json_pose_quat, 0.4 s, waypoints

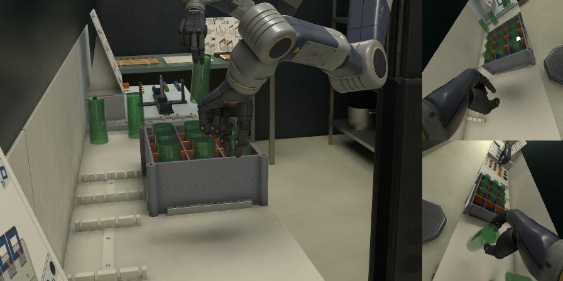R 418 -220 261, 0 -1 -100, 25 97 -1, 39, tips 14 19 124, 24 75 125, 6 71 124, -10 42 56, -22 42 51. L 465 455 192, 0 0 -100, -42 91 0, 5, tips 15 -32 124, 16 -61 125, 6 -43 74, -10 -40 66, -21 -39 60. Base. Camera 653 1382 475, -15 -95 -27, -99 17 -3
{"right": {"position": [0.418, -0.220, 0.261], "rotation": [0.001, 0.126, 0.992, -0.004], "gripper": 0.039, "thumb": [0.014, 0.019, 0.124], "index": [0.024, 0.075, 0.125], "middle": [0.006, 0.071, 0.124], "ring": [-0.010, 0.042, 0.056], "little": [-0.022, 0.042, 0.051]}, "left": {"position": [0.465, 0.455, 0.192], "rotation": [0.000, -0.216, 0.976, -0.001], "gripper": 0.005, "thumb": [0.015, -0.032, 0.124], "index": [0.016, -0.061, 0.125], "middle": [0.006, -0.043, 0.074], "ring": [-0.010, -0.040, 0.066], "little": [-0.021, -0.039, 0.060]}, "base": [0.000, 0.000, 0.000]}

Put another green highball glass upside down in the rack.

{"right": {"position": [0.409, -0.074, 0.262], "rotation": [0.000, 0.272, 0.962, -0.002], "gripper": 0.024, "thumb": [0.017, 0.038, 0.120], "index": [0.022, 0.061, 0.122], "middle": [0.006, 0.068, 0.122], "ring": [-0.011, 0.042, 0.057], "little": [-0.021, 0.041, 0.052]}, "left": {"index": [0.015, -0.060, 0.125], "middle": [0.007, -0.043, 0.073], "little": [-0.021, -0.039, 0.059]}}
